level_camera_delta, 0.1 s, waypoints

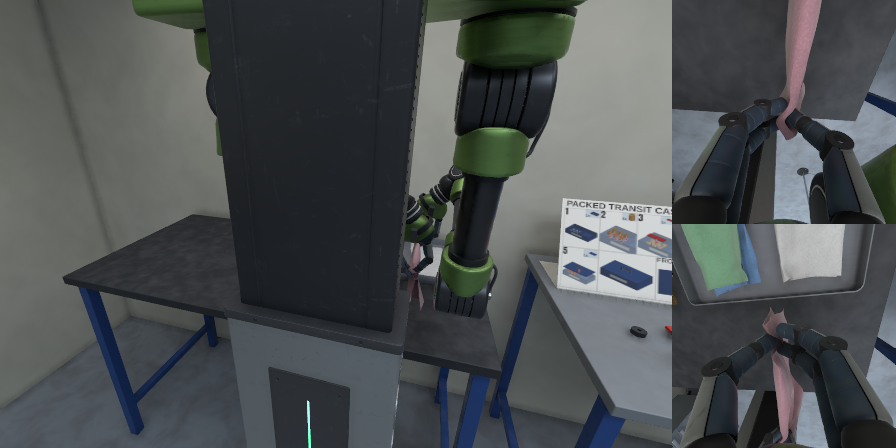R 271 410 876, -8 99 12, 95 11 -28, 0, tips 0 -16 144, 12 0 145, -12 -3 145. L 197 409 695, 4 100 4, 96 -3 -28, 0, tips 0 9 146, 12 -5 147, -12 -5 147. Base. Camera 577, 0 38 93, 100 -1 0

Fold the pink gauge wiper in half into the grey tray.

R507500511t500501499i500501500m500497499 L508499511t500491497i500507497m500507497 B500500500
